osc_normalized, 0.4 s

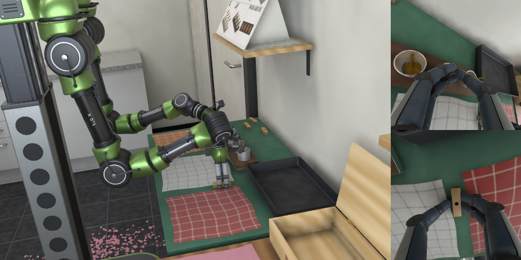R 481 -210 18, 0 -2 -100, -10 -100 2, 19, tips 0 -19 146, 12 18 147, -12 17 147. L 582 -24 95, 71 -28 -65, 8 -88 47, 0, tips 0 7 146, 12 -8 147, -12 -3 147. Base. Camera 259 -1405 695, 12 92 -37, 98 -16 -10

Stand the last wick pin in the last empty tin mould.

[0.000, -0.001, 0.003, 0.000, 0.000, 0.000, 0.80, 0.000, -0.024, -0.002, 0.000, -0.052, -0.008, 0.000, -0.051, -0.006, -0.001, 0.000, 0.003, 0.000, 0.000, 0.000, 0.72, 0.000, 0.076, 0.001, 0.000, -0.066, 0.001, 0.000, -0.084, 0.000, 0.000, 0.000, 0.000]
